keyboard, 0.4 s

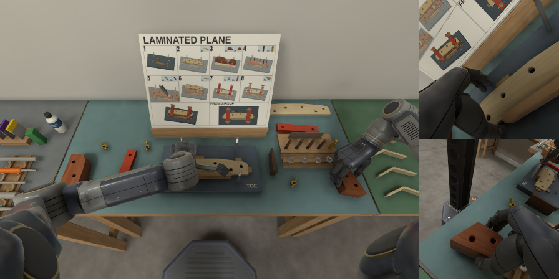R 444 631 253, 9 94 -33, -96 0 -28, 48, tips 15 17 125, 24 83 126, 6 77 126, -10 40 66, -22 39 60. L -75 622 299, -14 99 1, -2 1 -100, 73, tips 15 -3 125, 24 -92 125, 7 -89 126, -10 -40 60, -22 -39 55. Base. Head 0 57. Camera 666, 0 84 54, 100 0 0

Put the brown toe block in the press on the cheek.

R> x20 thumb 2 24 -6 index -1 -14 -2 middle -1 -14 -4 ring 0 1 -5 little 1 0 -4 L> d1 r51 e1 thumb 0 -2 0 index 0 4 0 middle 0 -1 -1 ring 0 1 1 little 1 0 2
